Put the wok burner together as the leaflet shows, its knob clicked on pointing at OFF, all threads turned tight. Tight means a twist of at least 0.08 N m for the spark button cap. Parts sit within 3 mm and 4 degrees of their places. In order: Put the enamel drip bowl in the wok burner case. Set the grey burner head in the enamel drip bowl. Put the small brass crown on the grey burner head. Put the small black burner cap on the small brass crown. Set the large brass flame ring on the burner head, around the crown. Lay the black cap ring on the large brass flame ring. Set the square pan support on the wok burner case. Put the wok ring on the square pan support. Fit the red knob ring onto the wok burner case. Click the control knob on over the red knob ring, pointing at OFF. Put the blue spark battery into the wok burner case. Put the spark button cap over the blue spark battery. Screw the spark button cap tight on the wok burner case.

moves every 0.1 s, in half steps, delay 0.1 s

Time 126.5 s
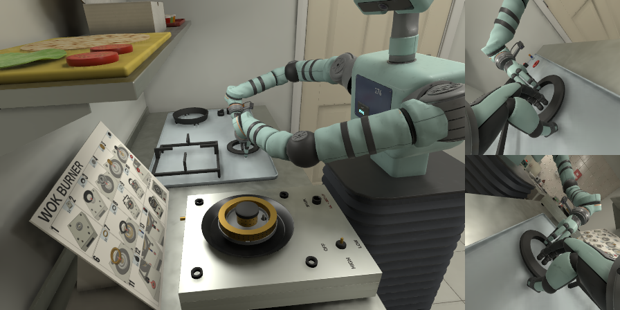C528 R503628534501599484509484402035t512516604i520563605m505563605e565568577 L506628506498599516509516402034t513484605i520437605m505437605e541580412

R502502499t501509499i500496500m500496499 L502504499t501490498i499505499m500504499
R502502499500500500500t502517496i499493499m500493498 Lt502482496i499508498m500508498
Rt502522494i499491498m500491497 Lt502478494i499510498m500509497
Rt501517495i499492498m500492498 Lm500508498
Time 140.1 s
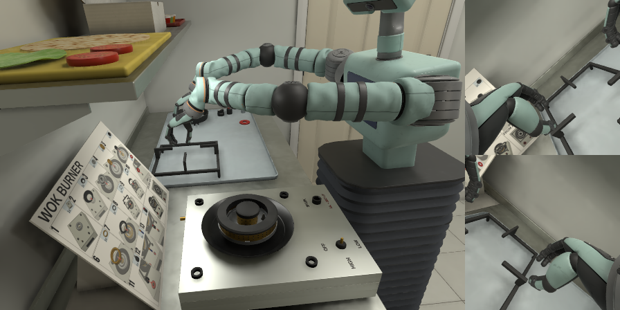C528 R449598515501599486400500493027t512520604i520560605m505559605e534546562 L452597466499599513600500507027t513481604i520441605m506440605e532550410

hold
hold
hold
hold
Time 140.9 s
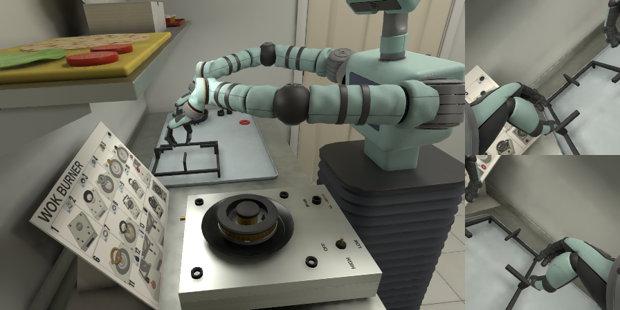C528 R449599514501599486400500493027t512520604i520559605m505559605e534546563 L453598466499599513600500507027t513481604i520441605m506440605e532551410

R505534504t500501500i500498500m500498500 L508536502500498500500t500498500i500502500m500502500
R504542502t500503500i500498500 L509544499t500496500i500502500
R503540498t501509498i499495499m500496499 L507540496t501490498i500505499m499505499
R502532496501498502500t500499500i500499500m501500500 L504534495503500501500t500499500i500501500m500501500
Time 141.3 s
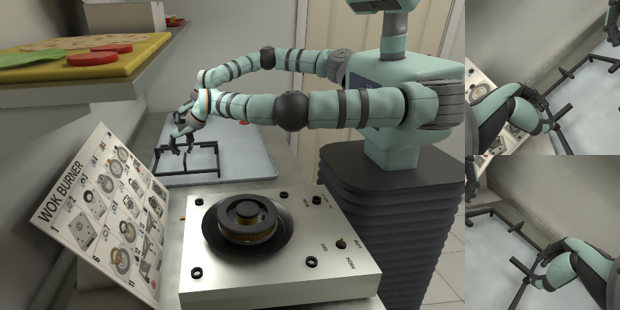C528 R449608515501599486400500493020t513524603i520556605m505557605e534551563 L453607466499599513600500508019t513475604i520444605m505443605e532556410

R505524497t501505499i500497499m500497499 L505524497t500503501
R505514497t500496502i501502501m500501501 L506514499i500498501
R503506498t500503500i500499500m500498500 L506506499
Rt499497501i500502501m500501501 L503500498
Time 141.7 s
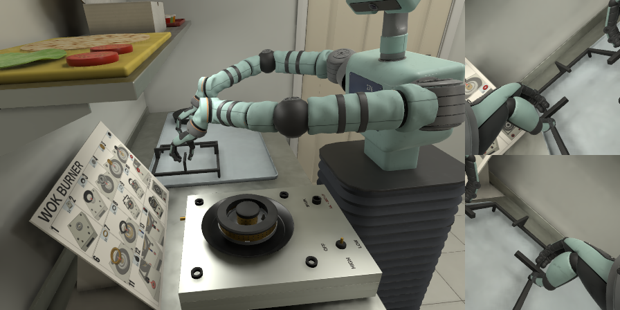C528 R449612515501599486400499492019t513524604i520555605m505556605e534553562 L454612466499599514600500508021t513477605i520444605m506443605e532558410

hold
hold
Rm500501500
Rt500499500
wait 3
Rt500502500i500496500m500497500 L504496495t500496500i500504500m500502501
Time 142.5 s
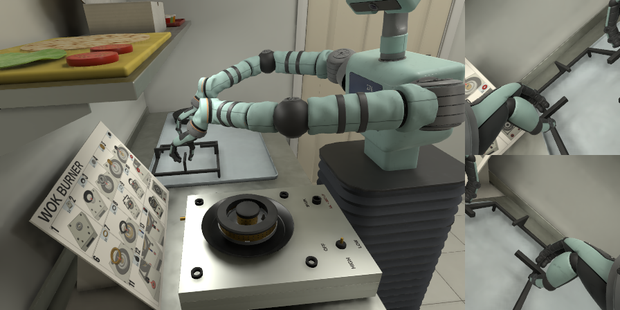C528 R449612515501599486400499492022t512522604i520556606m505557605e534553562 L453612466499599514600500508022t513477605i520444606m506443605e532558410

R505496497i500498500m500499500 L506496494i500505500m500504501
Rt501508499i500495499m500496499 L506498494t500498500i500501500m500501500
Rt500504500i500497500m500497500 Lt500493498i500504499m500503498
Rt500505499i500496499m500497499 Lt500499500i500501500m500502500
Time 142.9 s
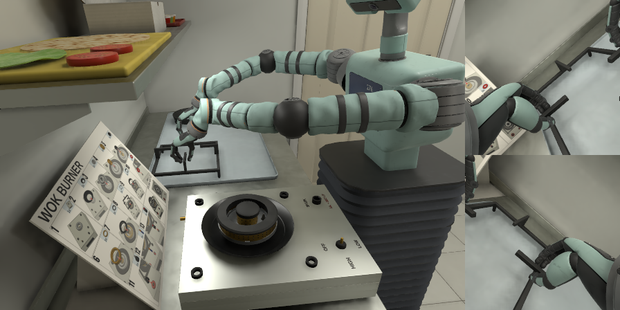C528 R450612515501599486400499492013t513527604i520552605m505553605e534553562 L454612465499599514600500508014t513473604i520447605m506446605e532558409

Rt500499500i500499500m500499500 Lm500502500
Rt500503499i500498499m500498499 Lt500500501i500502500
Rt500499501i500499501m500499501 Lt500496500i500505500m500505500
Rt500502501i500496501m500497501 Lt500495500i500505500
Rt500502501i500496500m500496501 Lt500494500i500501500m500505500
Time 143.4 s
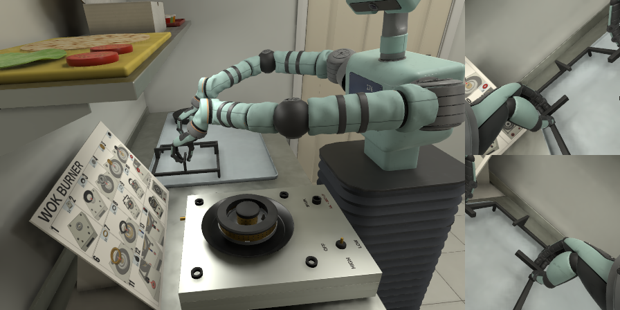C528 R450612515501599486400499492010t513529604i520550606m505551605e534553562 L454612465499599514600500508008t513470605i520450606m506450605e532558410

Rt500504500i500495499m500495500 Lt500495500m499500500
Rt500505500i500499499m500494500 Lt501490496i499507497m499505497
Rt500506498i499495498m500496498 Lt502480490i498513495m499511494
Rt502517493i498489496m499492495 Lt504473485i497517493m499515492
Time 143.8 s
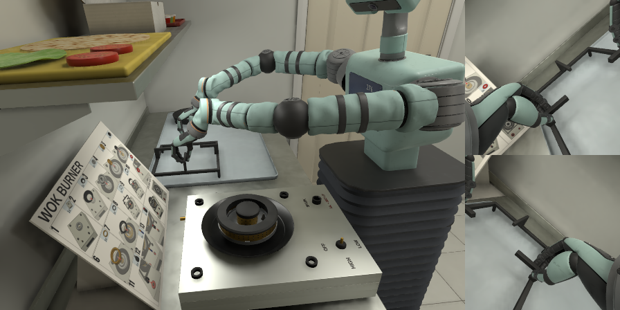C528 R449612515501599486400499492005t513531605i520548606m506548607e534553562 L454612465499599514600500508004t513468605i520451605m505451605e532558409

Rt503526487i497484494m499487492
Rt503527486i496484493m499486492
L506494499t503473486
Rm497487493 L506494499500500500500m501512494
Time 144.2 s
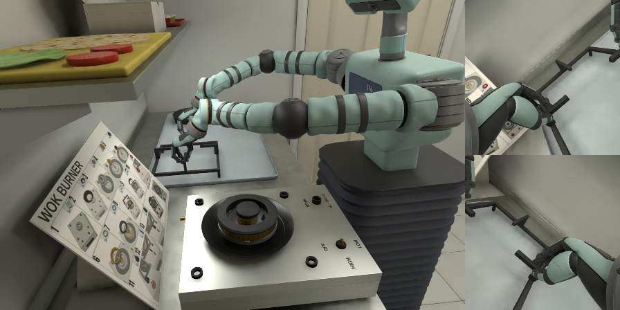C528 R449612515501599486400500492002t513532604i521547606m507547605e534553563 L453612465499599514600500508002t513468604i524454605m503453605e532558409

hold
hold
R503494501 L507492500
R503492501 L504490500
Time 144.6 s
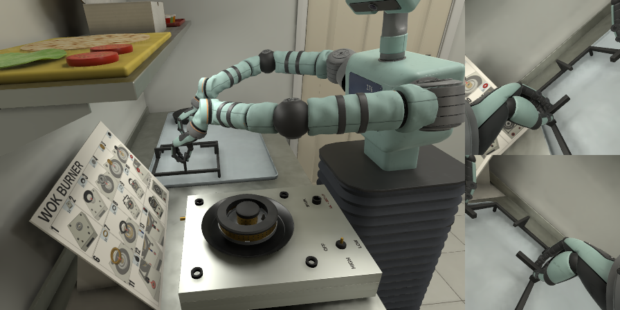C528 R450612514501599486400499491002t511532604i518547605m500547605e534553563 L454612465499599514600500508002t514468604i524454605m507453605e532558410

R503488498 L503486498
R503480498 L505478497t502472485i492515493m497511494
R503468498 L507468496
R505454497 L507454496
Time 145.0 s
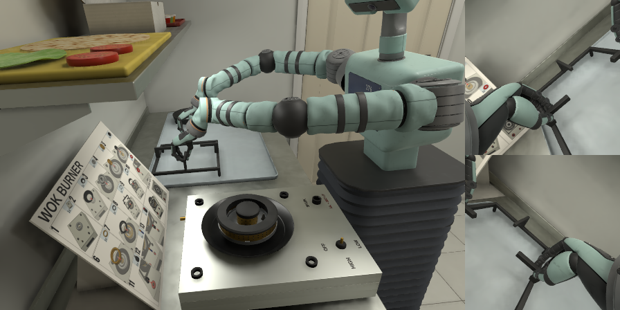C528 R449611515501599486400500492002t511532604i518546605m501546605e534552563 L453610466499599514600500508002t514468604i523453605m505453605e532557409

R505440497 L506440494
R503414498 L506416494
R506394499 L509396495m500513493e500448500
R521388488 L521390485e502440480
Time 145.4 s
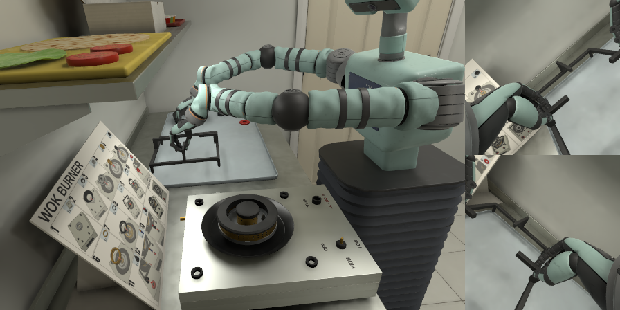C528 R449596514501599486400499492002t511532604i518546605m501547605e535544564 L454596466499599514600500508002t513467604i522453605m504453605e532548407

R541396474 L541396471e503442454
R567424452 L569426451e507454420
R590456436 L591458433m503514492e517466393
R598478427 L600480426e526474390
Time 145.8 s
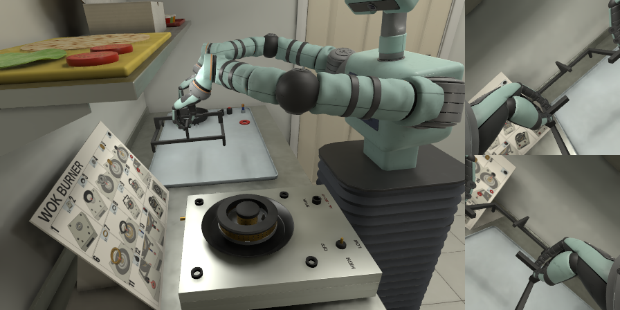C528 R460579507500599486400499492002t511532604i518546605m501547605e539535566 L464579459498599514600501508002t513468604i521453605m501453605e534537389

R597488425 L599490424i495516492m502513492e535478397
R596492423t505527486m504487492 L599492424m498510494e541478404
R595492421501500497500e489476477 L596492423
R593492418e480474461 L593494418i494517492m502513493
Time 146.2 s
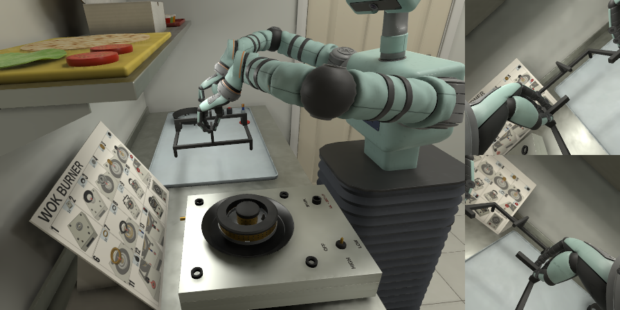C528 R481578491500599486400499492002t511532604i518546605m500547605e539530564 L485577442498599515600501508002t514468604i522454605m503453605e544532366

R590488413e474474451 L590492413m501512494
R585492407e467472431 L585494407
R574492401e464470414 L576492400
R564492396e464474403 L566492395i497516492m497509495
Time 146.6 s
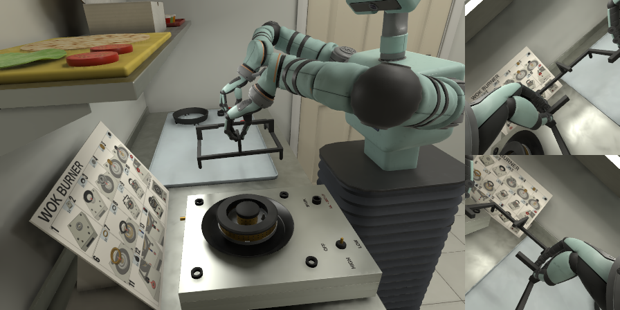C528 R499577471501599487400500492002t510532604i518546605m500546605e533523550 L504577423498599515600501508002t513468604i520453605m508453605e561530347

R552490391e470474388 L553492393
R539490387 L539492387
R524490386 L525490384i502514494m499511494
R507492385t504527486m504486492 L510490381
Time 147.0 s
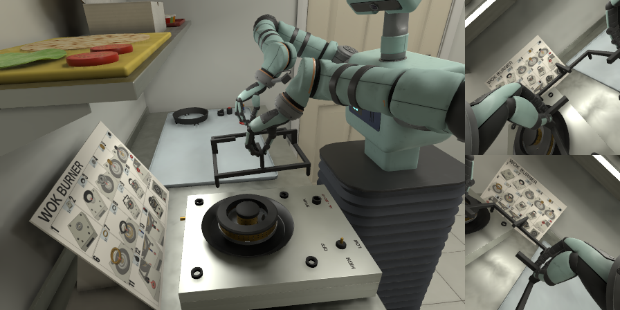C528 R509576447501599487400500492002t511532604i518546605m501546605e528518525 L513576398498599515600500508002t512468604i514453605m505453605e587530333

R494490386 L494490383
R480490387 L482490386
R472492392 L475492390
R472502403 L473502402
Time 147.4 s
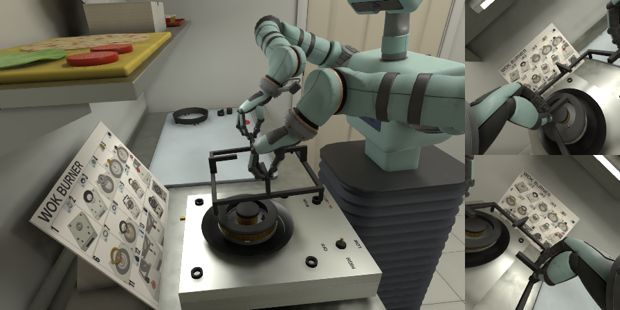C528 R506576420502599488400501492002t510532604i518546605m501547605e529522500 L511575372499599515600500508002t513467604i518453605m505453605e601530330

R473514418 L476512419
R482530448 L485528446t502473486i499515493
R490540476 L492538475
R495534496 L500534496
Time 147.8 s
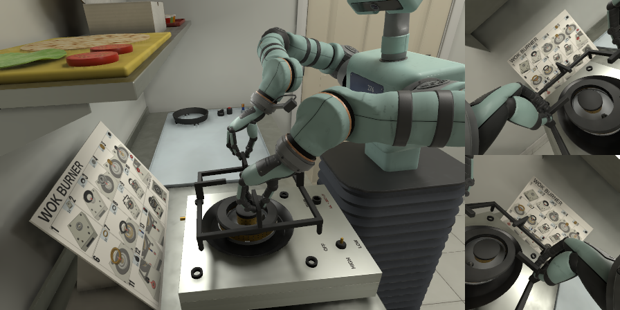C528 R501582404502599487400501492002t510532604i518546605m501547605e531530487 L506582355499599515600500508002t513468604i521453605m505453605e601532330

R500522504 L503522505i494516493
R503508505 L504508507
R502500503 L505500504
hold
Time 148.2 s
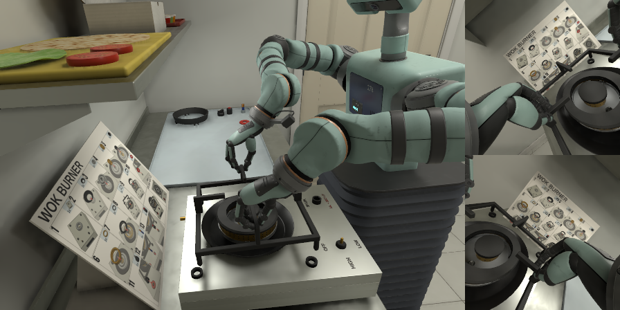C528 R501587404501599487400500492002t510532604i518546605m501547605e530532486 L506587355499599514600500508002t514468604i523453605m506453605e600532330

hold
Li493517492
hold
hold
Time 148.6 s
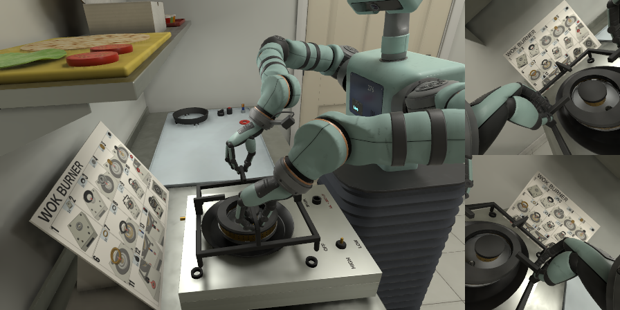C528 R500588403501599487400500492002t510532604i518546605m501547605e530533486 L506587354499599514600500508002t514468604i523454605m506453605e600532330

hold
hold
R504494507 L504492507
R503494510 L503492510
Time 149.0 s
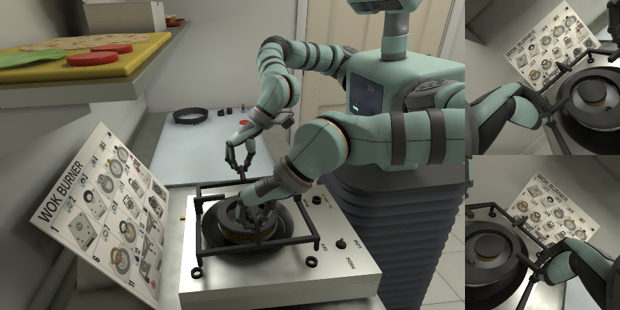C528 R501588404501599487400500492002t510532604i518546605m501547605e530532487 L506587355499599514600500508002t514468604i523454605m506453605e600532330

L503492510
R503492505 Li493518491m499510495
hold
Rt504527486m503485491
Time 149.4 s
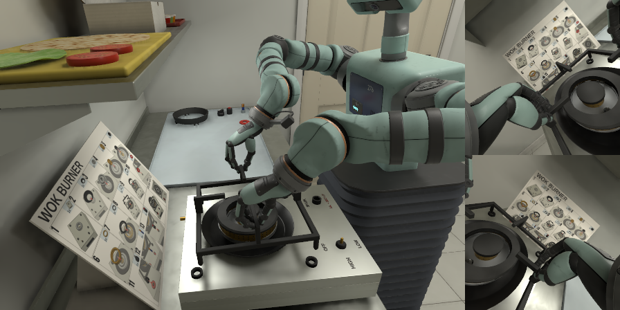C528 R501588404501599487400500492002t510532604i518546605m501547605e530532487 L506587356499599514600500508002t513468604i521453606m505453605e600532330

R503494501501502502500 L503494501t503472486i496517492
R501496497500504504500 L497496495499502503500
R501498495500504504500i498484493m500488493 L493500492500504504500
R502502496 L496504498
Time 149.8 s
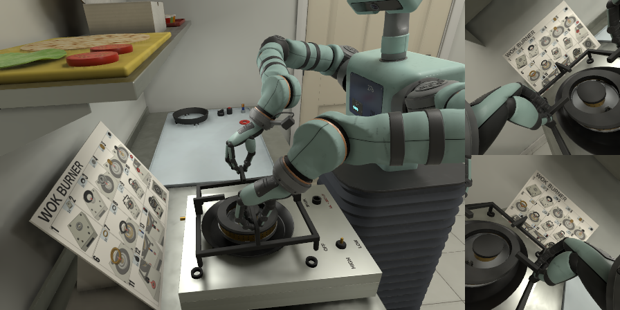C528 R500588403499599487400498494002t511532604i518546605m504547605e531533485 L505588354498599514600501507002t513468604i521453606m505453605e600533330

R502502499501500502500 L501504502501502502500
R502500503i492483491m502486492 L502500503
hold
Rm501488493
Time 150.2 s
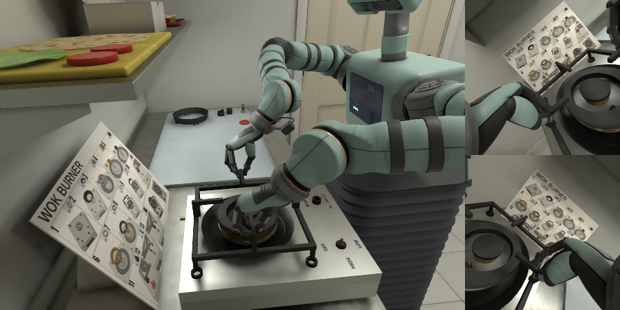C528 R500590403498599488400498494002t511531604i522545605m505546605e531533484 L504590354497599515600502506002t513468604i521454605m505453605e599533330

R504492502i495484492m498493497
Rt504528486m498494497
hold
Rt505528486m499491495
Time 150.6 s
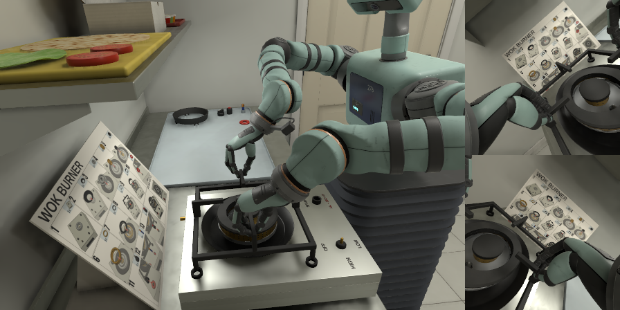C528 R500590403498599488400498494002t510531604i520546605m506546605e531534484 L504590354497599515600502506002t513468604i521454606m505453605e599533330

hold
hold
hold
hold
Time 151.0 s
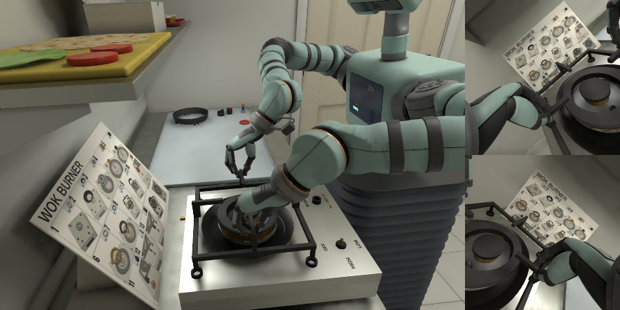C528 R500590403498599488400498494002t510531604i520546605m506546605e531534484 L504590354497599515600502506002t513468604i521454606m505453605e599533330

R503494505t506528486 L503494505
R503496505 L503496505499500503500
R504498502 L502498503
R504500502 L504500502
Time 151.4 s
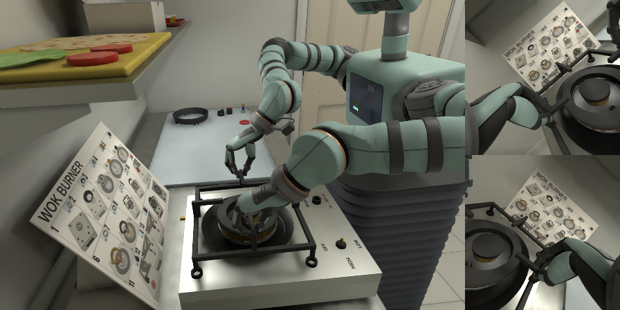C528 R500590403498599488400498494002t511531604i520546605m506546605e531534484 L504590354496599515600503506002t513468604i521454605m505453605e600533330

R504502502 L505502504
R504504502 L503504505
R505504504t507528486 L502504503
R505502504 L504500502
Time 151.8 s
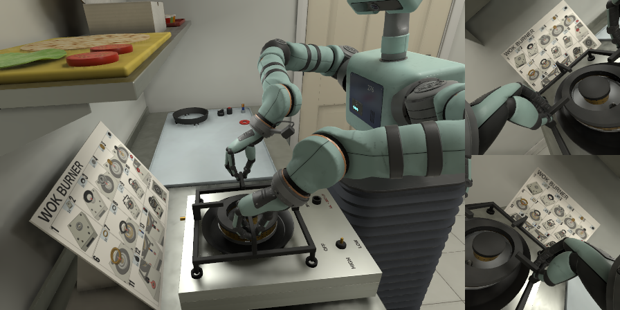C528 R500592403498599488400498494002t511531604i520546605m506546605e531535484 L504592354496599515600503506002t513468604i521454605m505453605e599534329

L505496504
L503494505
R502496503
L502494503
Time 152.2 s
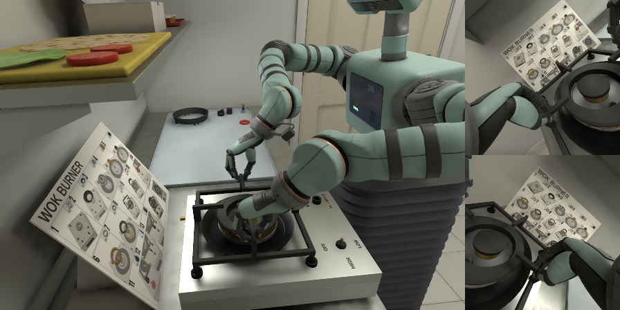C528 R500593403498599488400498494002t511531604i520545605m506546605e531535484 L504593354496599515600503506002t513468604i521454605m505453605e599534329

Lt503472485i495518491
Rt507529485
hold
hold
R502494503
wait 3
R504496502t505518493i497490496m499494498 L502498503t501482492i497511495m500506497
Rt501503499i499498499m500499499 Lt500497499i499502499m500501499
Rt500499500i500501500m500501500 L503496505t500501500i500499500m500499500
R504496502498500501500t500498500i501501500m500501500 Lt500501500i501499500m500498500
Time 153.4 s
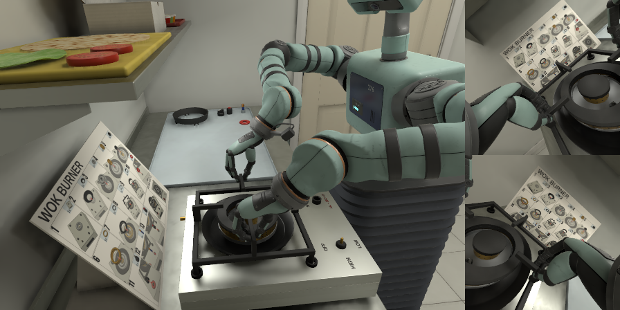C528 R500593403498599488400497494004t512530604i520547606m507547605e531536484 L504593354496599515600503506004t513469604i519453606m506452605e599534329

Rt500498500i500501500m500502500 L504496502t500501500i501498500m500498500
Rt500498500i500502500m500502500 Lt500502500i500498500m500498500
Rt501494500i500508499m500507499 Lt500507500i500492500m500493500
Rt501492500i500511499m499509500 Lt500509500i500490500m500491500
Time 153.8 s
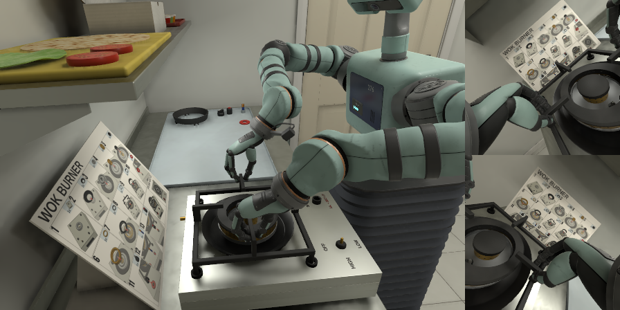C528 R500593403498599487400497494009t511528604i520549606m507550605e531535484 L504593354496599515600503506009t513471604i520450606m506450605e599534329

Ri500508500 Li500493500
hold
hold
hold
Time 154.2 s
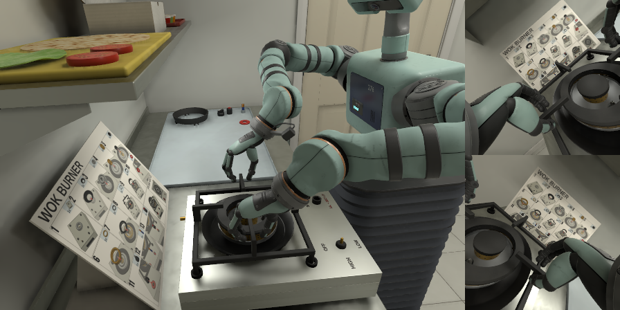C528 R500593403498599487400497494026t512520604i520559605m506558605e531535484 L504593354496599515600503506026t512480604i520442606m506441605e599534329

hold
R502498503
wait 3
R501492502 L502494503
R501488502 L502488503
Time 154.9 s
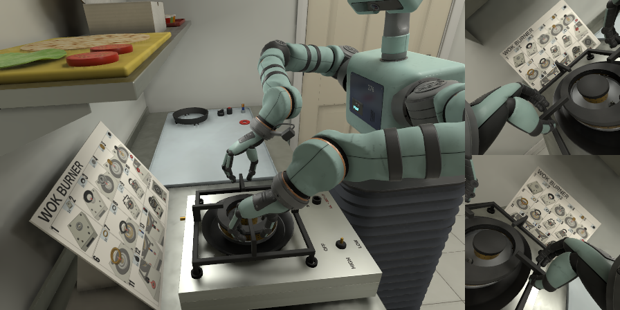C528 R500593403498599487400497494026t512520604i520559605m506558605e531535484 L504593354496599515600503506026t512480604i520442606m506441605e599534329

R504482502 L502482503
R504476502 L502472503
R502468503 L502458503
R495464515500502500500 L498448517500502500500
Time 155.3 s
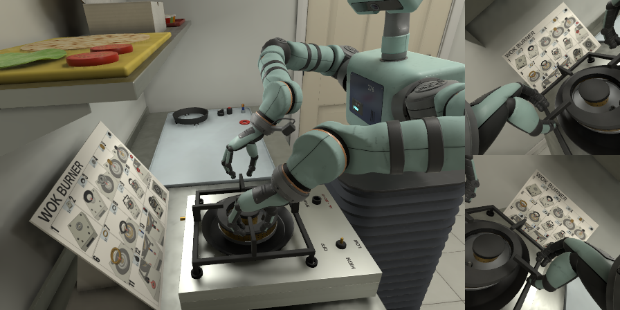C528 R500588403498599487400497494026t512520604i520559605m506558605e531533485 L504587354496599515600503506026t512480604i520442606m506441605e600533330

R479466540503506501500 L490448547499506503500
R465474564503510501500 L482462577498510504500
R451492584502512499500 L476486602496512505500
R443506593503512498500 L472506616497512506500
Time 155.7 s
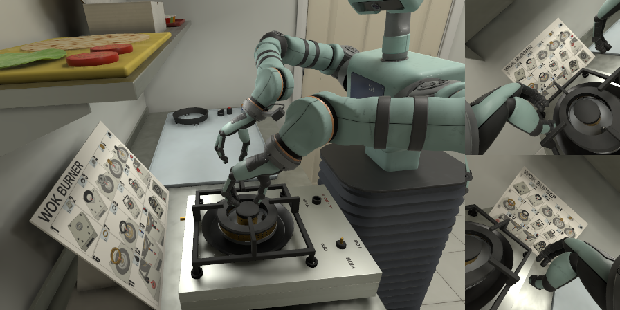C528 R492584415497599488400497501026t512520604i520559605m506558605e528530495 L500580369494599513600506499026t512480604i520442606m506441605e592534331

R443512593503514498500 L473512620498512508500
R445510592503514501500 L474512619498514508500e419518524
R446510594503514501500 L475514616498514508500e416518530
R446510594504514500500 L475512616498514508500
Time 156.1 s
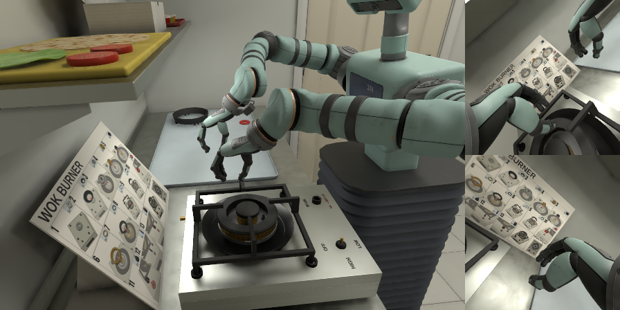C528 R479587436496599491401497511026t512520604i520559605m506558605e524531509 L493584395490599512599511489026t512480604i520442606m506441605e575538336

R446510594503514498500 L474512619498514508500
R446510594503514498500 L473512617498514508500
R444512595503514498500 L473514617498512508500
R443512593503514501500 L475514616498512508500
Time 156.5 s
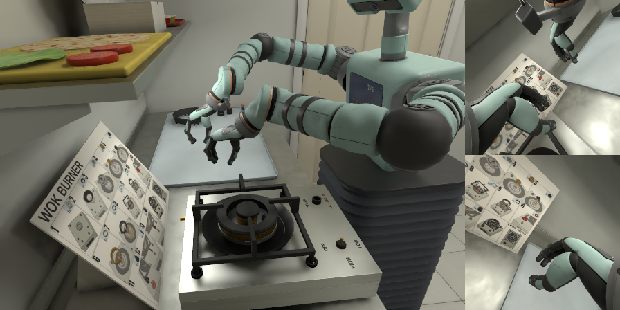C528 R466590457498600494402499521026t512520604i520559605m506558605e523534522 L487588421486598511596516479026t512480604i520442606m506441605e555543348

R445510592503514501500 L475512616499514510500
R446510594503514498500e500512532 L474512615501514509500e437522583
R446508594503514498500 L474514615500514507500
R445508592503514501500 L474512615499514510500
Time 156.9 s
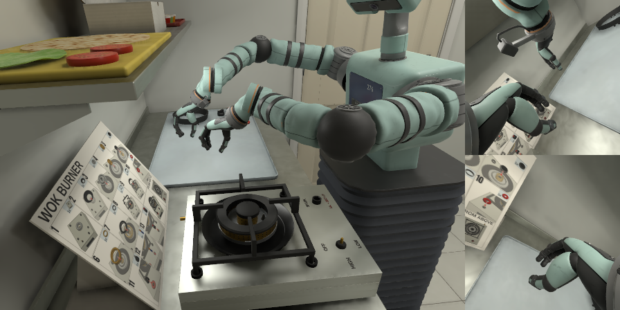C528 R453593477498600496405500532026t512520604i520559605m506558605e523537530 L480591447482598512593521469026t512480604i520442606m506441605e541548366

R445512592503514501500 L474514615499512510500
R445512592502514499500 L472514616501512509500
R444510590502514499500 L473514613501514509500
R448508586503514501500 L474512607501514509500e482516601
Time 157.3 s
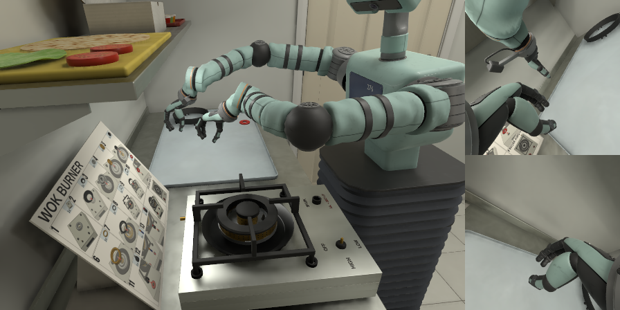C528 R440596498499600497409500542026t512520604i520559605m506558605e523542534 L474595473477597513588526460026t512480604i520442606m506441605e533554388

R455508577504512500500 L477510596501512509500
R463504563503510501500 L481508578502510508500
R474502543501506502500 L487510554503506505500
R486500527503504501500 L493508532502504503500
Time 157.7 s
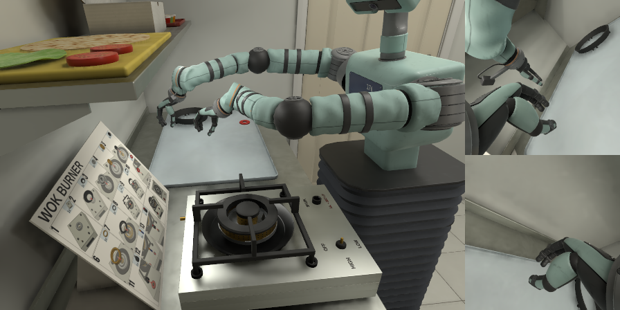C528 R431599513500600499412500548026t512520604i520559605m506558605e522547531 L469598492474595515583530453026t512480604i520442606m506441605e532556406

L497502511
R503496498
hold
hold
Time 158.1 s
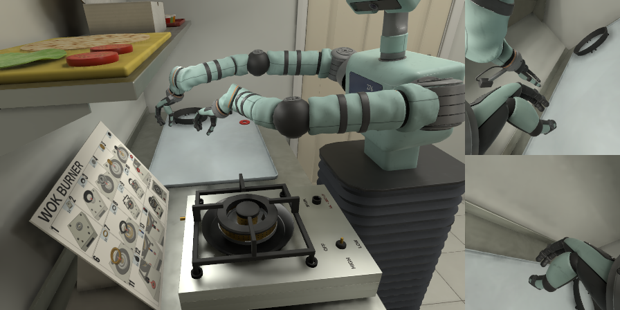C528 R430599514499600500413500549026t512520604i520559605m506558605e521548529 L469598493474595516583531453026t512480604i520442606m506441605e532557408

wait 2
R505496497 L501498495
R505496493 L502498492
hold
R507494496 L502496496
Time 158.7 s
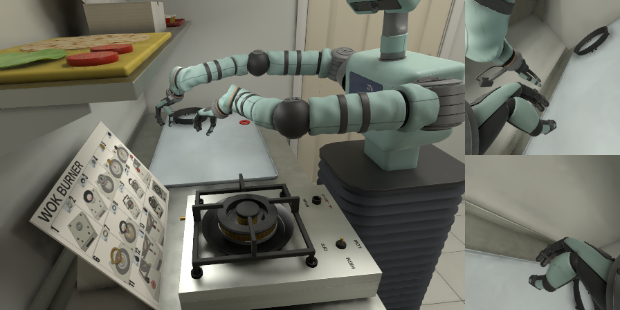C528 R430599514499600500413500549026t512520604i520559605m506558605e521548529 L468599492473595516583531453026t512480604i520442606m506441605e532557407

hold
hold
hold
B500496500
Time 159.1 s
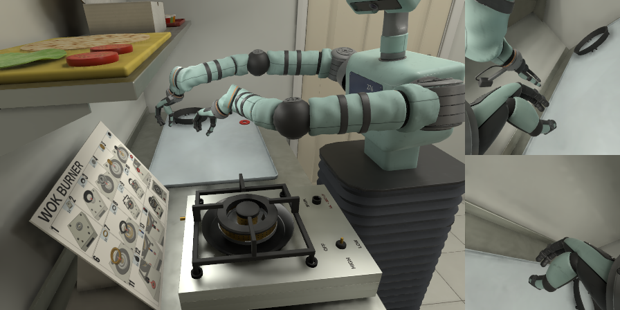C528 R430599514499600500413500549026t512520604i520559605m506558605e521548529 L468599492473595516583531453026t512480604i520442606m506441605e532557407

B500487500
B500477500
R503500510 B500468500
B500460499
